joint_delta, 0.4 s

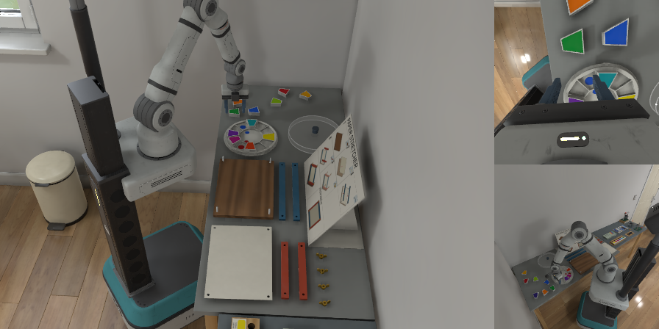R joints -17 35 123 0 22 138, 476 125 77, 0 0 -100, 86 -52 0, 62. Torso joints 556. Base. Camera -451 -1340 1414, 41 60 -69, 83 -55 1

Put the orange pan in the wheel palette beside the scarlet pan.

R435579341503579511500 B500500500
